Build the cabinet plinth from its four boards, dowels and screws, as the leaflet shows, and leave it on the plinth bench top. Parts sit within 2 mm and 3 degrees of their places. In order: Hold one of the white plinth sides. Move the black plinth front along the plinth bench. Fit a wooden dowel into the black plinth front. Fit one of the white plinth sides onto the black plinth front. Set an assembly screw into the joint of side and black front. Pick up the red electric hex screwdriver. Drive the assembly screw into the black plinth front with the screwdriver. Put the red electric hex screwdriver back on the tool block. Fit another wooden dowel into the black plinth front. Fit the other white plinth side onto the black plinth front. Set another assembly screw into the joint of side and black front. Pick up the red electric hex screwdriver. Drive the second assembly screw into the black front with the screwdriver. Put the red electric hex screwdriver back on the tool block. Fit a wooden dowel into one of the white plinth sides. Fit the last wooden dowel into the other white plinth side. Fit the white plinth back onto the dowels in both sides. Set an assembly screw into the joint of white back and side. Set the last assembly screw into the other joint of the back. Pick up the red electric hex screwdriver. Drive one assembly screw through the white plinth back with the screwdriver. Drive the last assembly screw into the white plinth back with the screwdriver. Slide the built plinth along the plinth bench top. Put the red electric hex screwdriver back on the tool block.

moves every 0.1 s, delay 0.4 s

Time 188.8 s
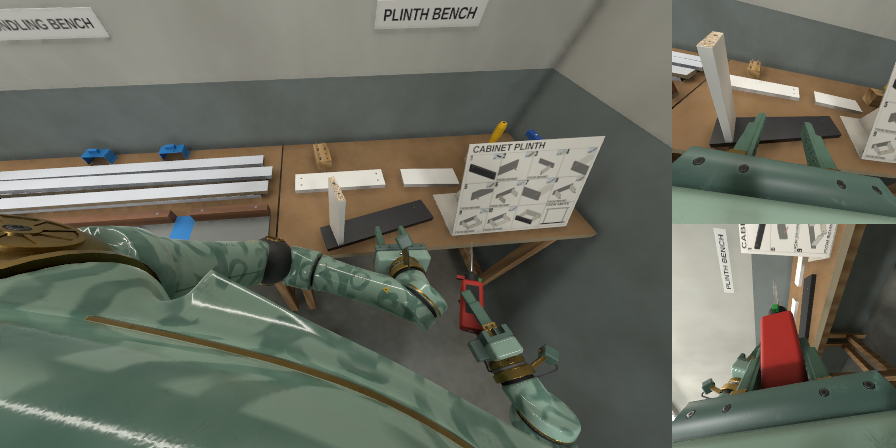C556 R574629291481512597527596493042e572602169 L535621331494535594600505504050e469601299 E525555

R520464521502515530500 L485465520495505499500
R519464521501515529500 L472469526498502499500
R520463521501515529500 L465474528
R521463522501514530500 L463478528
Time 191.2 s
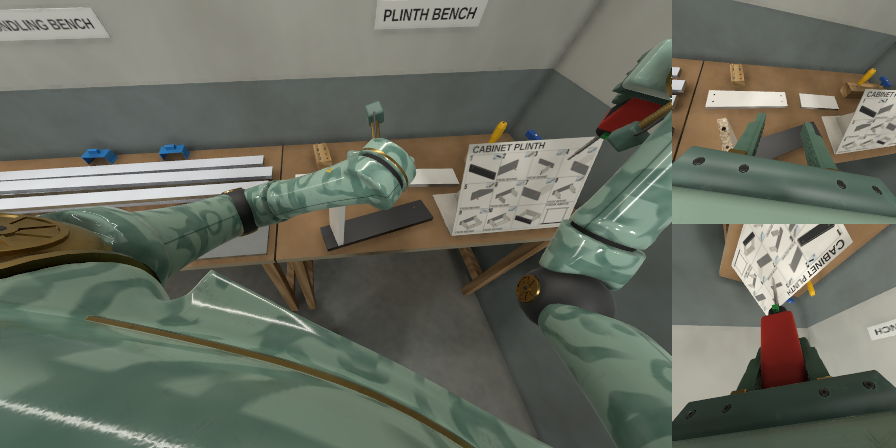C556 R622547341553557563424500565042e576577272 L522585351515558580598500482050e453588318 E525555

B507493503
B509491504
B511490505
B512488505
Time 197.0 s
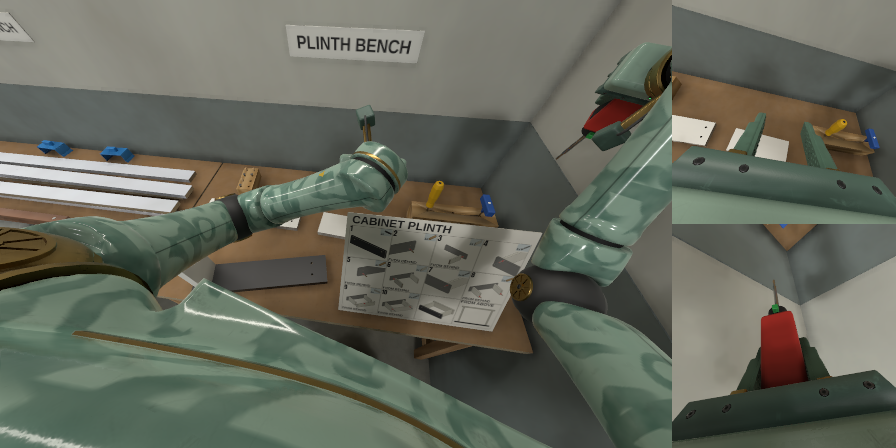C553 R611548351547557567418500557042e572578278 L511586352507558581600500492050e445589312 E520553

E433468
hold
hold
hold
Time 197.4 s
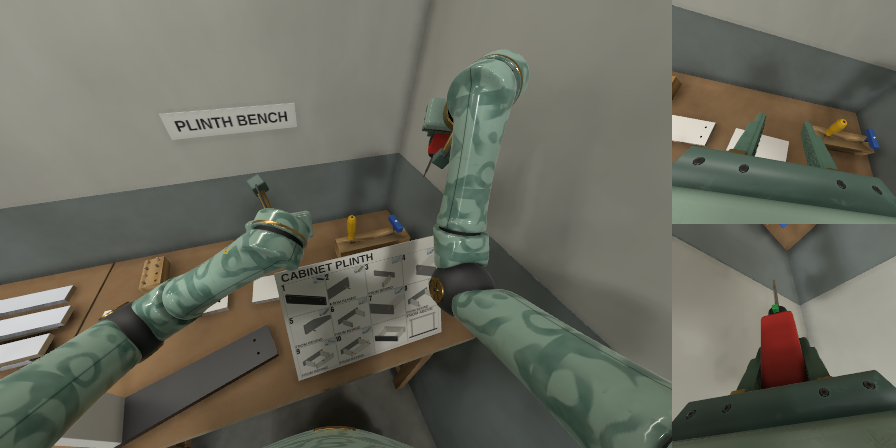C540 R544552386511557581401500513042e543582303 L455590341469558576593500538050e414593276 E493540

hold
hold
hold
R495509500497496499500
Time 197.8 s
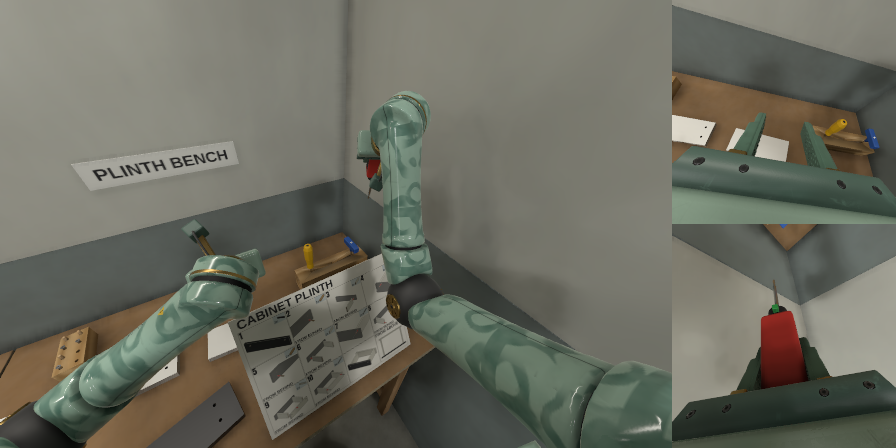C537 R525554390501557582400500501042e533583307 L442591334460558571587500549050e409594264 E486537

R489520502494492498500
R485527503492489498500
R484531504491488498500
R483532504490487498500
R483532503490487498500
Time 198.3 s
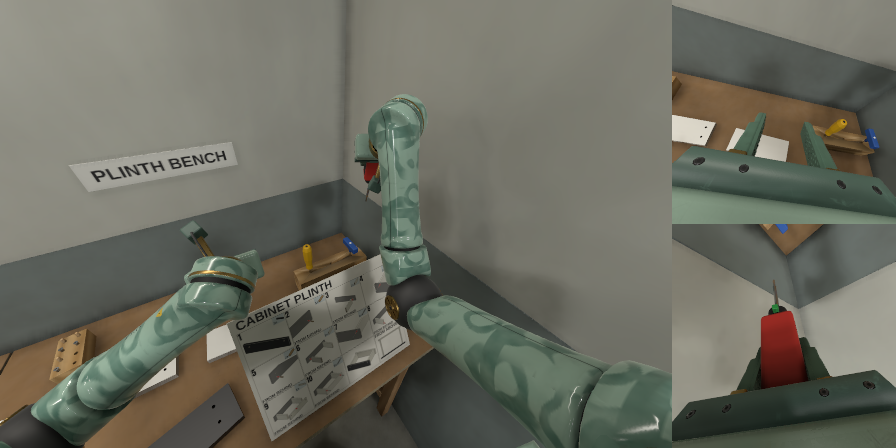C537 R523557390498560580400501497042e533583307 L442591334460558571587500549050e409594265 E486537

R483532502490487497500
R483533503491487497500
R483532503491487498500
R484532503491487498500
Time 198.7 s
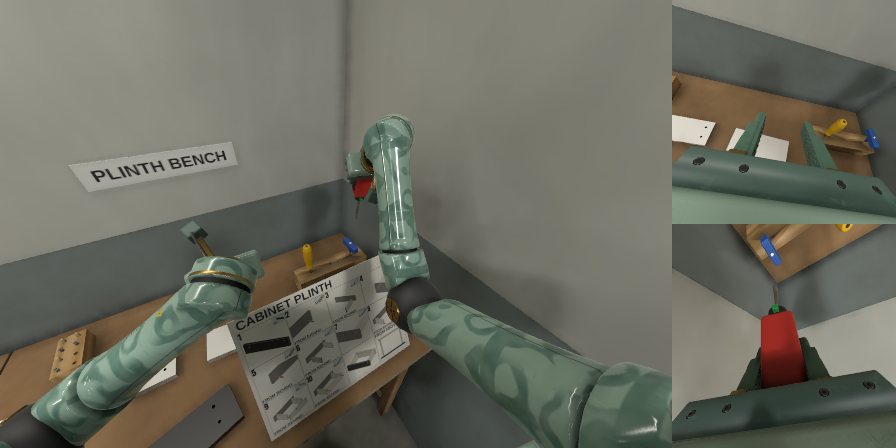C537 R515573392485572567403502476042e534585306 L442591334460558571587500549050e409594264 E486537

R483533504493490498500
R482536505495494499500
R480539506498497500500
R480539507
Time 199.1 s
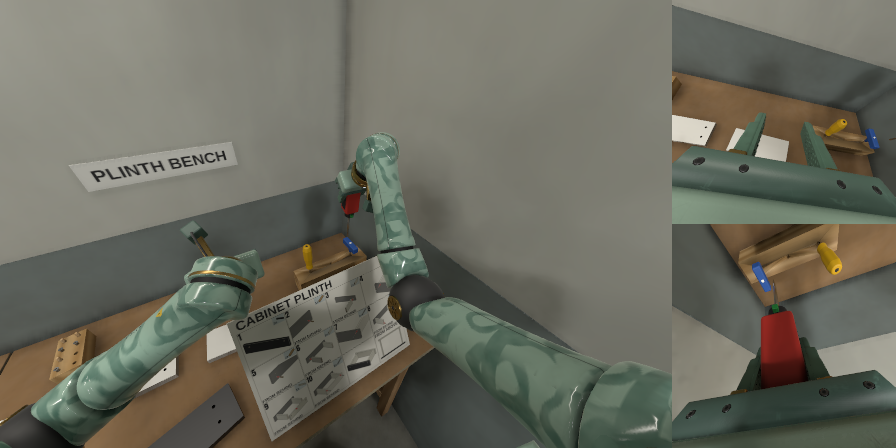C537 R509586394477581554409502459042e535584307 L442591334460558571587500549050e409594264 E486537

R483535507
R487528506
R493515503
R498503500500500500500
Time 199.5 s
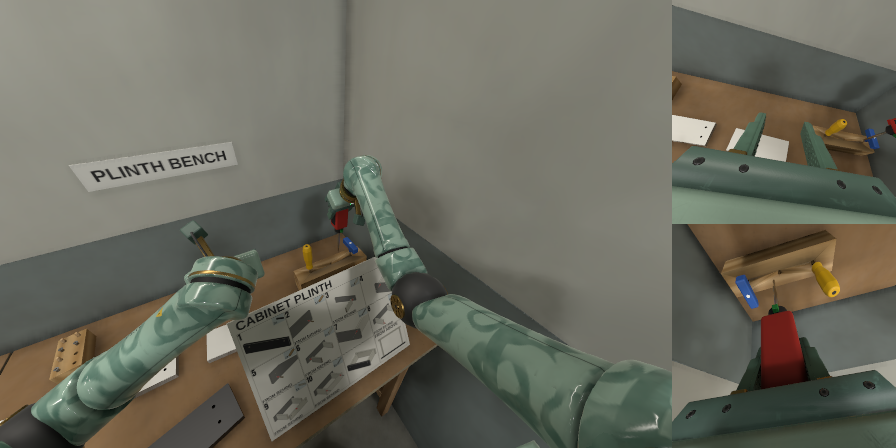C537 R500603397474585546413500452042e536584308 L442591334460558571587500549050e409594264 E486537

hold
hold
hold
hold
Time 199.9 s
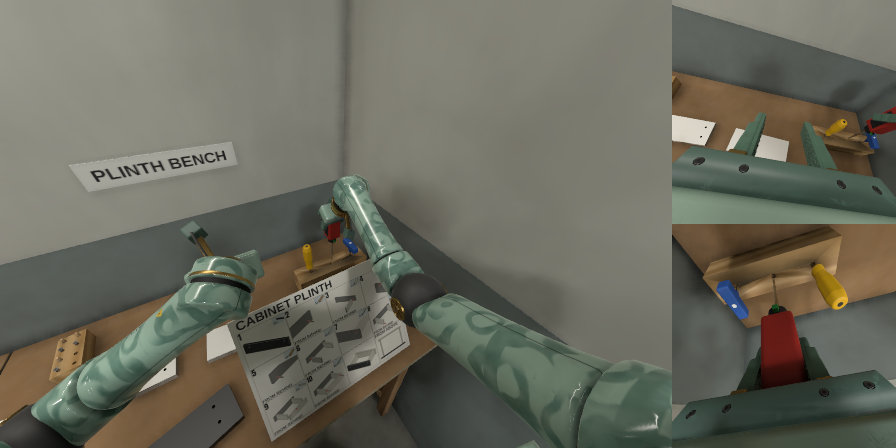C537 R496614399474585547413500452042e536584308 L442591334460558571587500549050e409594264 E486537

R499498499
R499497499
hold
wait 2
R500503500
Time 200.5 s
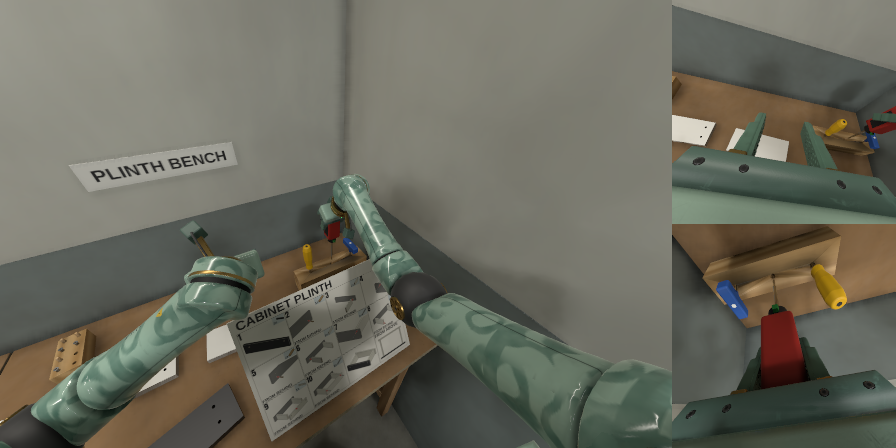C537 R495614399474585546413500451042e536584308 L442591334460558571587500549050e409594264 E486537

R499508501500501499500
R499511502
R499509502500500499500
R500505501
hold
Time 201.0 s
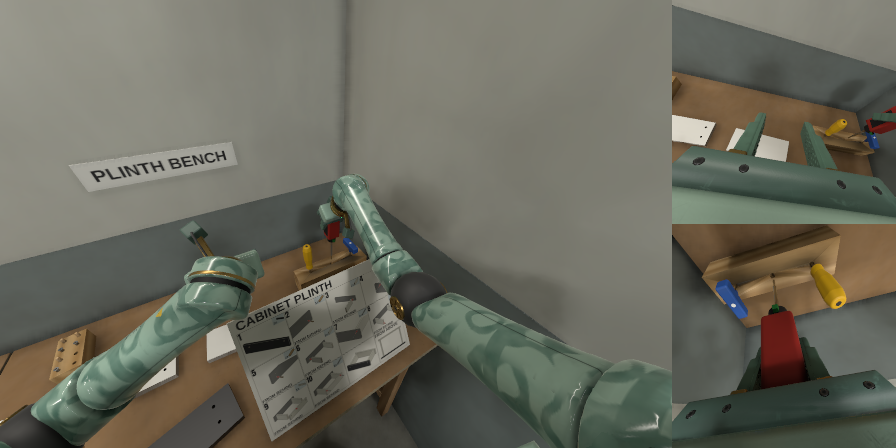C537 R495614399474585546413500451042e536583308 L442591334460558571587500549050e409594264 E486537

hold
R500500499
R500503499
R500505499
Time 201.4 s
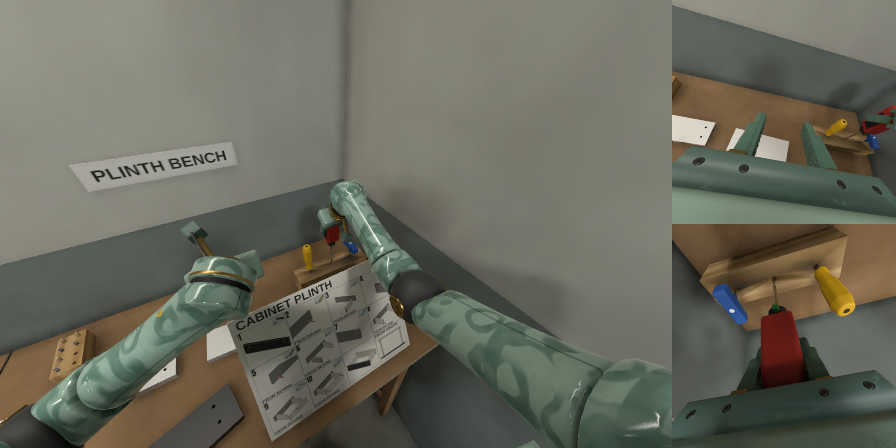C537 R495619400476585546412501452042e536583308 L442591334460558571587500549050e409594264 E486537

R500505499
R500504499
R500504499
hold
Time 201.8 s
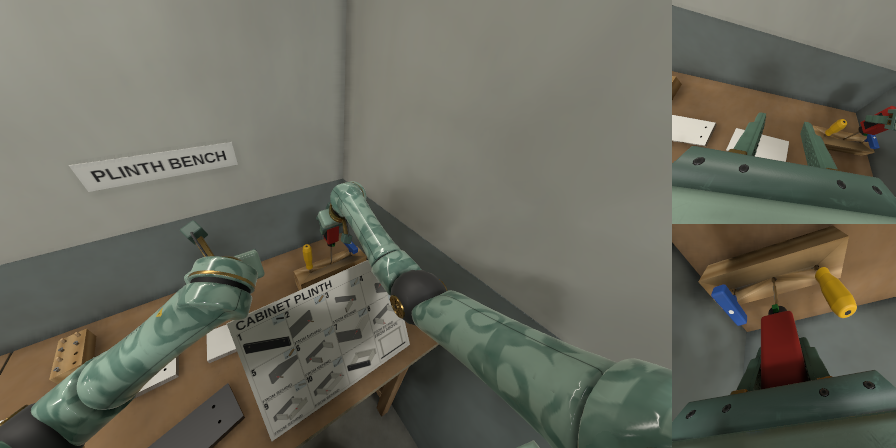C537 R495620400476585546412501452042e536583308 L442591334460558571587500549050e409594264 E486537

hold
hold
R501505499
R501513499
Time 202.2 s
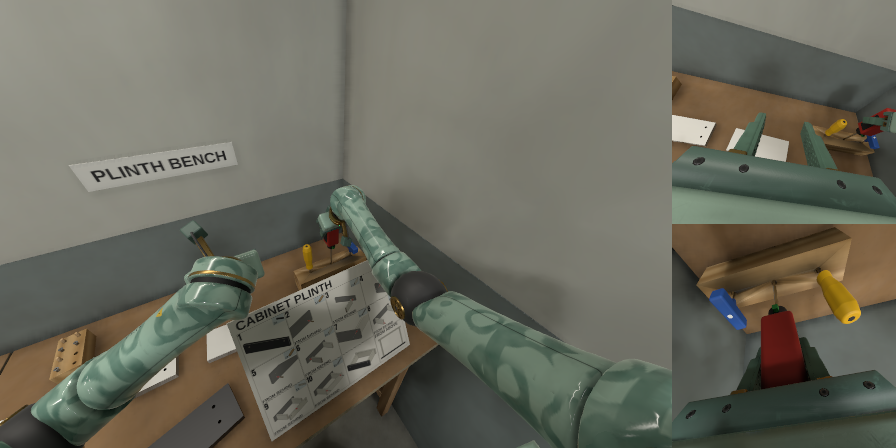C537 R495623400476585546412501452042e536583308 L442591334460558571587500549050e409594264 E486537

R500516499
R500515499
R500515499
R500514499
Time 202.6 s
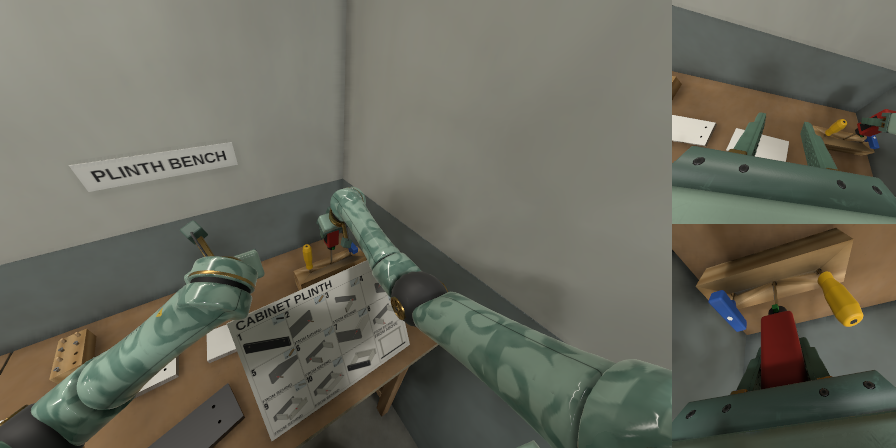C537 R495626400476585546412501452042e536584308 L442591334460558571587500549050e409594264 E486537

R501510499
R501506499
R500505499
R500505499
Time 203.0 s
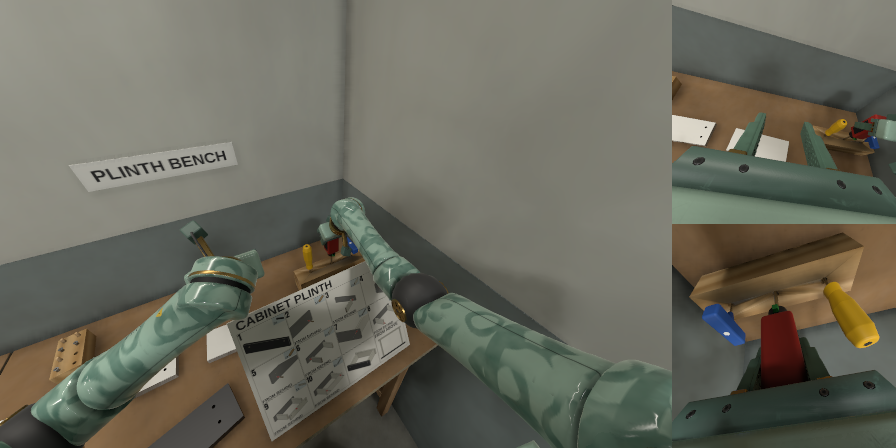C537 R495633400476585546412501452042e536584308 L442591334460558571587500549050e409594264 E486537

R500502499
hold
hold
hold
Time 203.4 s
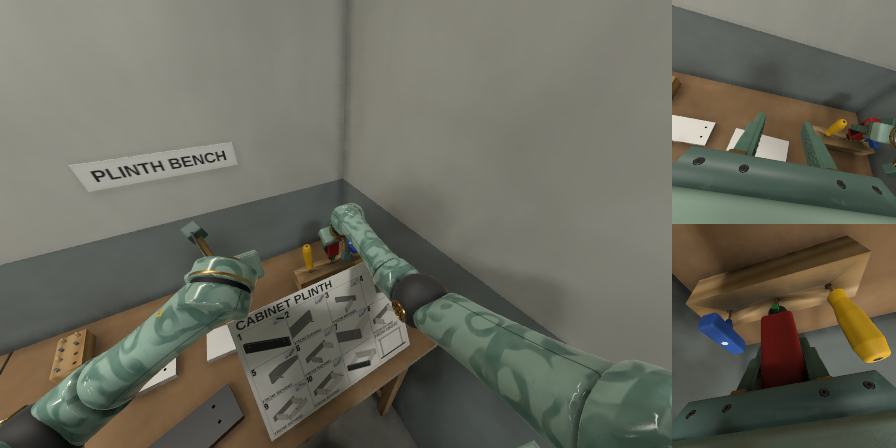C537 R495636400476585547412501452042e536584308 L442591334460558571587500549050e409594264 E486537

hold
R500500499
hold
hold
R500501499500500500524
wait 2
R501499500
R502492498
R504480493
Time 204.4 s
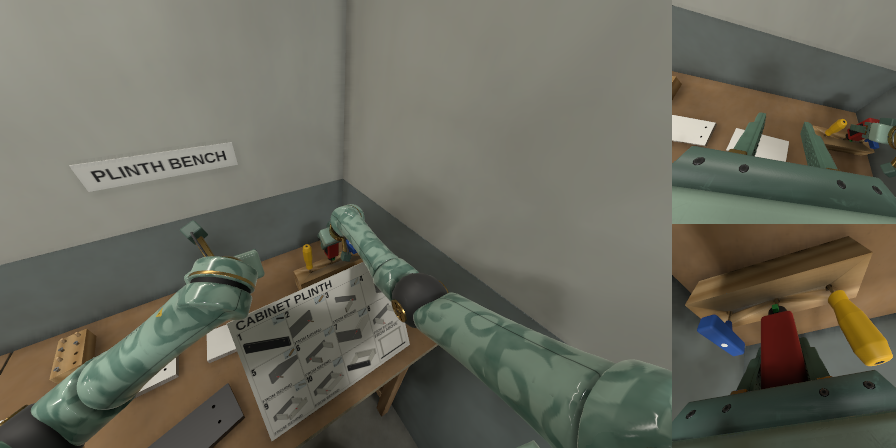C537 R495636400476585547412501452044e536584308 L442591334460558571587500549050e409594265 E486537

R506471490
R507469489e505511493
R506469489e503508495
R506469489e500505496
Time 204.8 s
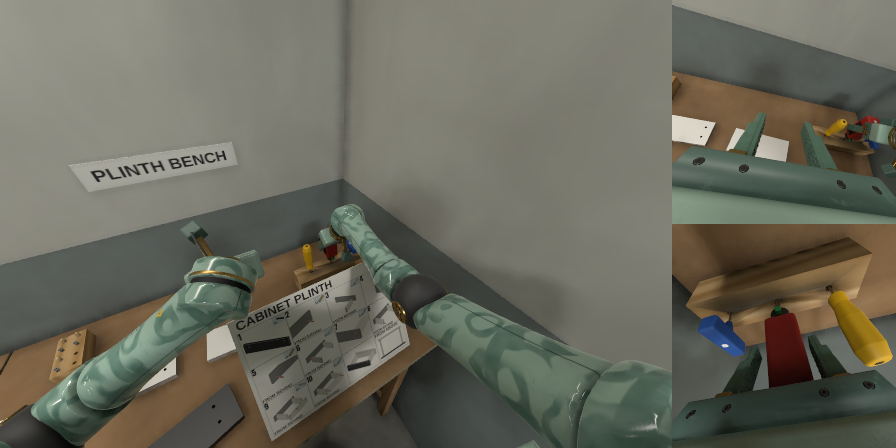C537 R495636400476585547412501452066e537585307 L442591334460558571587500549050e409594264 E486537

R505476491
R502487495
hold
hold
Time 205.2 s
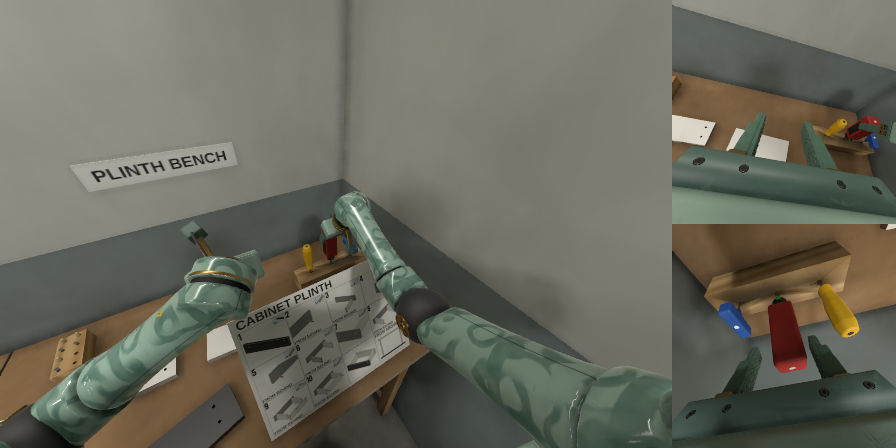C537 R498621395476585547412501452066e538591303 L442591334460558571587500549050e409594265 E486537

hold
hold
R500484500502500501500 L486495497502493493500
R499467501504499501500 L472492495503486486500
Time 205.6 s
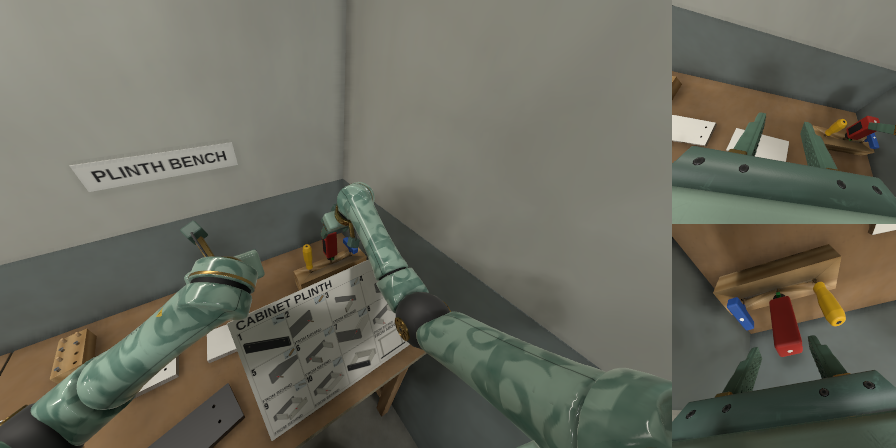C537 R499617393476585547412501452066e538591303 L442591334460558571587500549050e409594265 E486537

R499455500505498501500 L461491494505481481500
R499450500505497502500 L455493493506478479500
R500448500504497502500 L452495492507477478500
R500447501503498501500 L452497492508476478495
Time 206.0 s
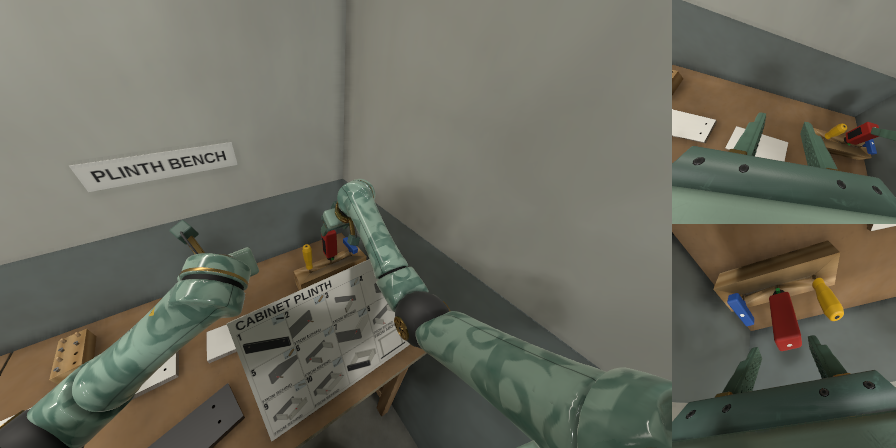C537 R499612393475584548412501452066e537591303 L438590333459559570583492555050e409595263 E486537

R499447500503498500500 L451498493508476479500
R499447500502498500500 L451499493509476480494
R500448500501498501500 L451499493509475481500
R500450499 L451499493509475481497
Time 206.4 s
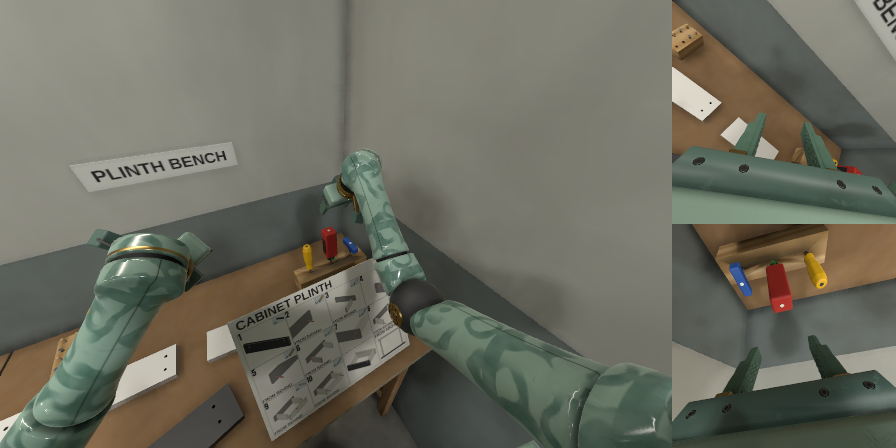C537 R498590393471580553414503448066e535586306 L418587330458566562555463575050e408600257 E486537

R500459499500499499500 L451500493510475482500
R500473499 L450500492511474482497
R500505499498500499500 L450501492511474483500
R501536500497501499500 L451501493511475484497
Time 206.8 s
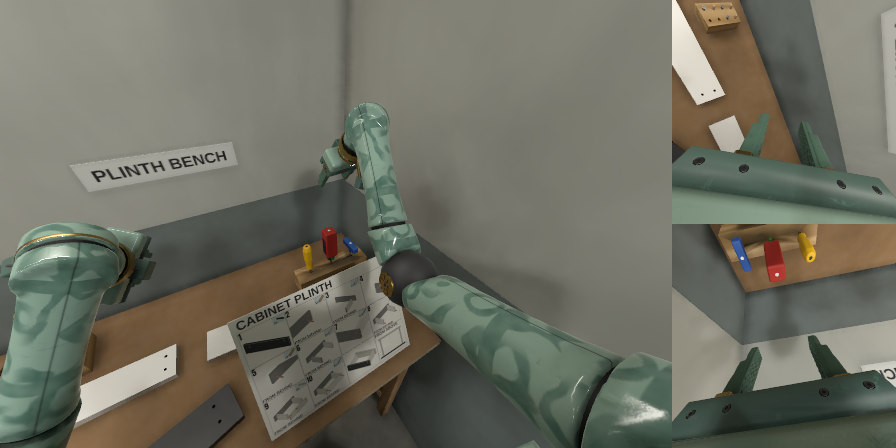C537 R498567394469578554416503446066e530574311 L397587327457571556510442581039e405602252 E486537

R501552500497502499500 L450503494512474484500
R501553500497502499500 L450506494513474485496
R501552499497503499500e511527491 L450509493513474486500
R501551498496504499500e511524492 L450513492514474486497
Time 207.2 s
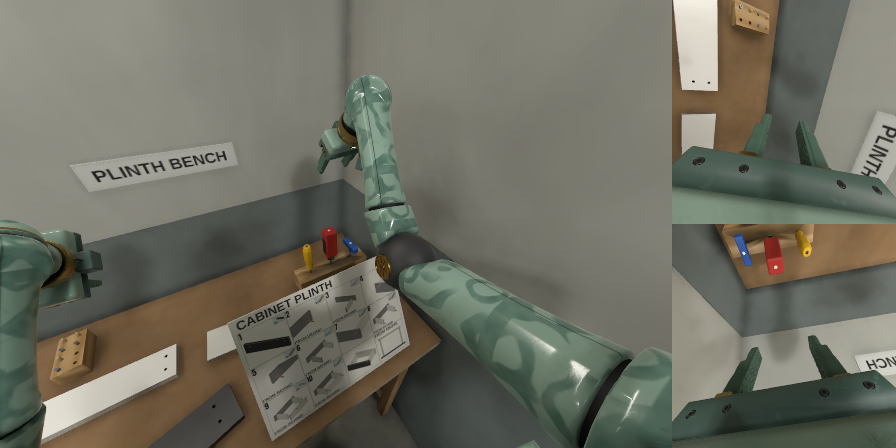C537 R498566394470580552416504446066e529569313 L373588323456574551459433562033e402602249 E486537

R501545498496504499500 L453519493514474486500
R501537499496503499500 L455526494514474487497
R501521500 L459533495515474488500
L465538495515474489497
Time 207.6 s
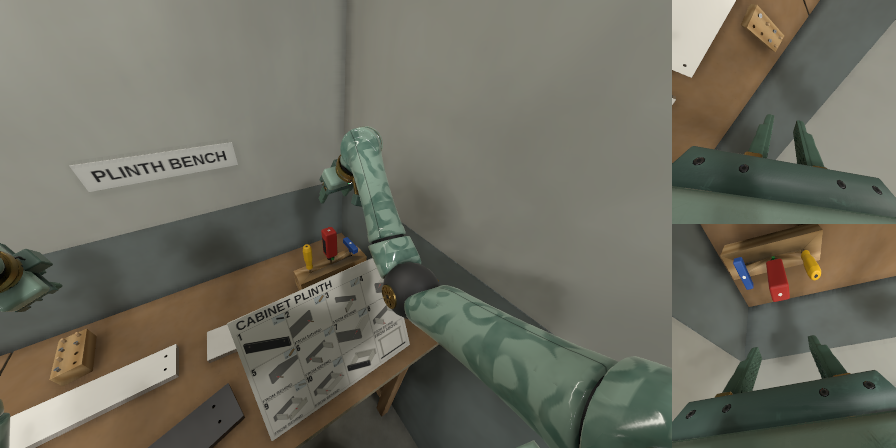C537 R499586393473583550414503449066e532579309 L353591321453574548429436530026e399601247 E486537

L472543496515474489500
L478547497516475490500
L482550498516475491500
L485551499516475491500
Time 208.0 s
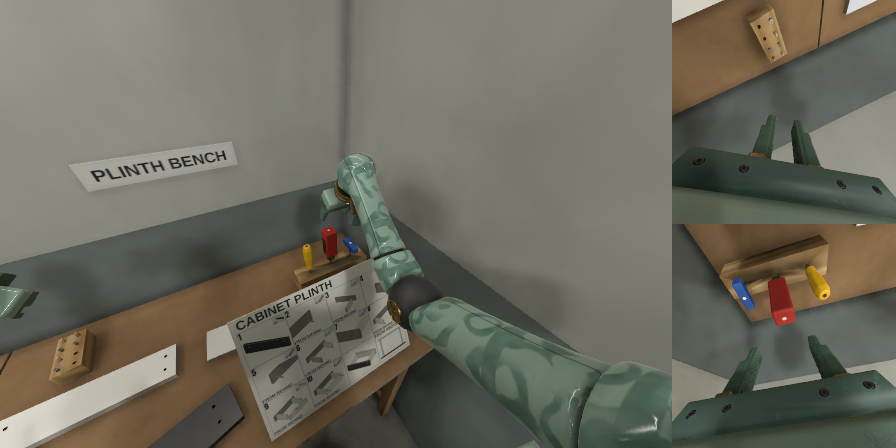C537 R499599393476585547412501452066e534585307 L334604318450574545414451485020e398601244 E486537

L487552499517476491500
L488550499516477492500
L490545499514479494500
L493536500512484496500
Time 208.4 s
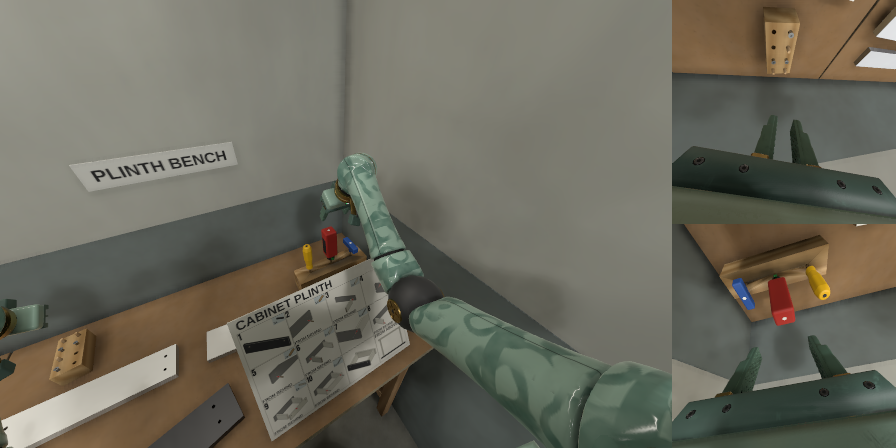C537 R499599393476585547412501452066e534585307 L324625316444572541423472443020e402605242 E486537

L497521500507491498500
L500507501503497499500
hold
hold
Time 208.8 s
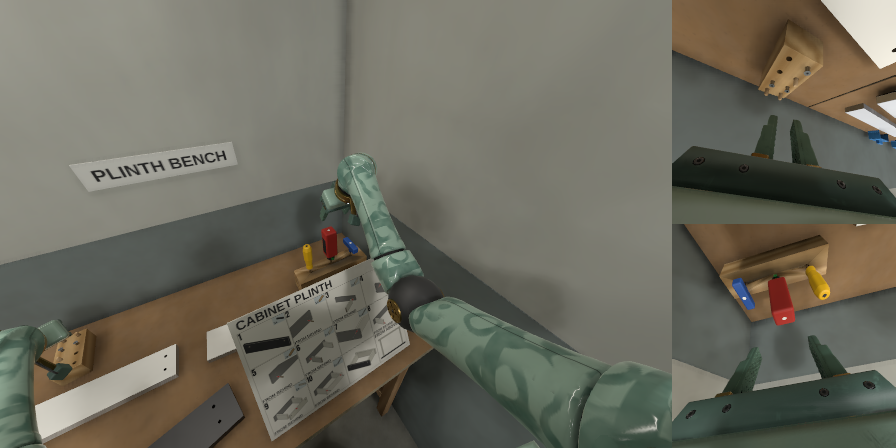C537 R499599393476585547412501452066e534585307 L318647315438569537447498415020e406606245 E486537

hold
hold
E507500
E527500
E558500
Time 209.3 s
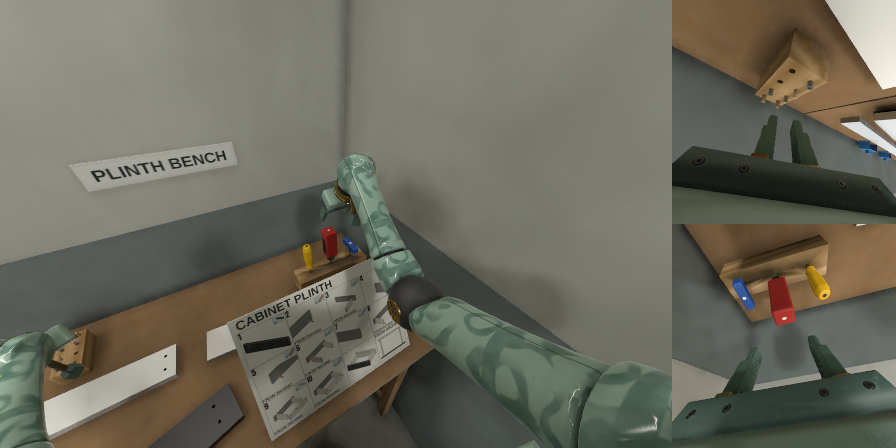C537 R499599393476585547412501452066e534585307 L318649315437568537449500414020e406606246 E486537

E591500
E619501
E638501
E646500
E641500
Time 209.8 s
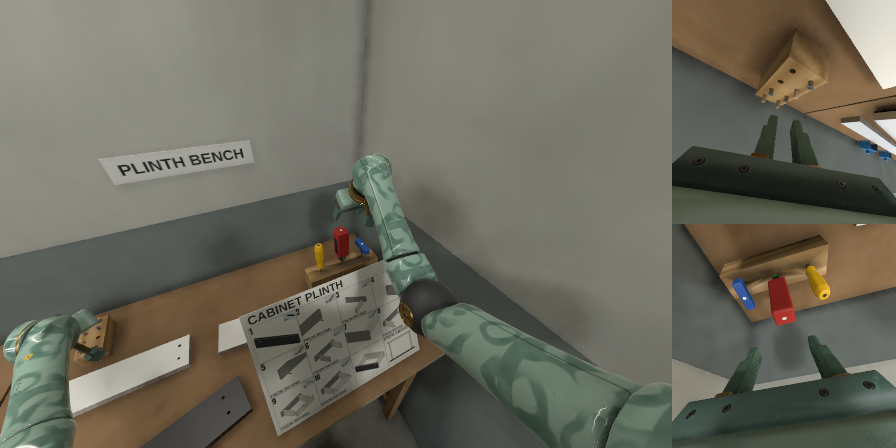C537 R523599392483585550406501465066e545584301 L333649341443568546437500422020e409606259 E494537

E624500
E597500
E562500
hold
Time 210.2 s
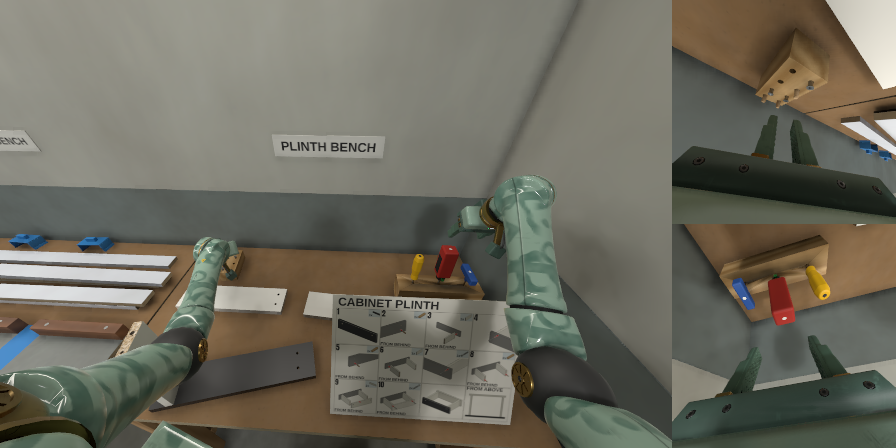C537 R599599360509585552401501515066e575584270 L408649408473568568407500463020e436606300 E523537

hold
hold
hold
hold
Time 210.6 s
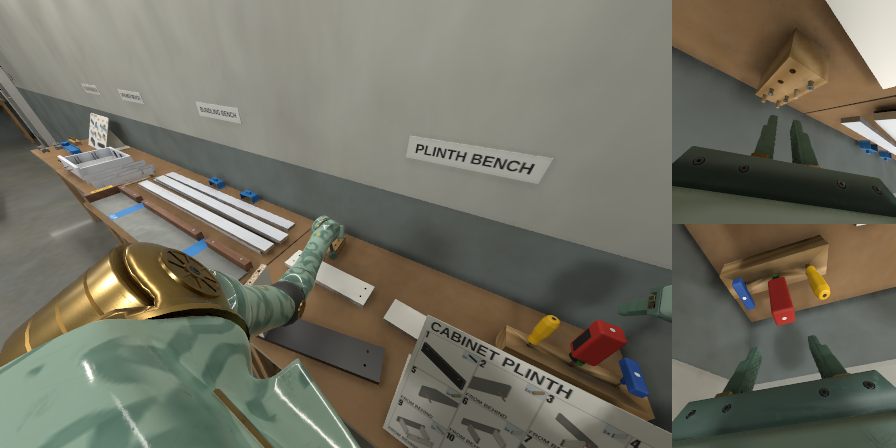C537 R647599302531585542419501558066e585584232 L499649430506568573400500508020e474606321 E550537

hold
L497508503500500501500
L494517507
L494519507499500501500
L495516506499500501500
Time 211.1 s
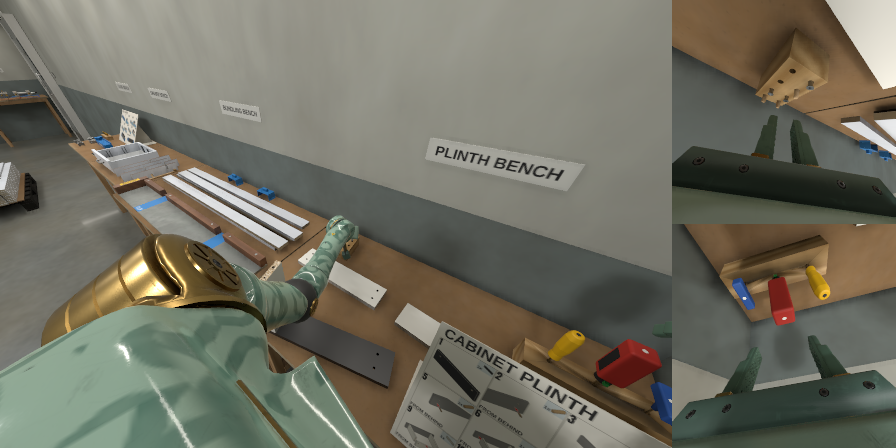C537 R650599295533585541421501562066e585584228 L508649430510568573401500513020e478606322 E552537

L498513502
L499509500
L499507500
L499506500
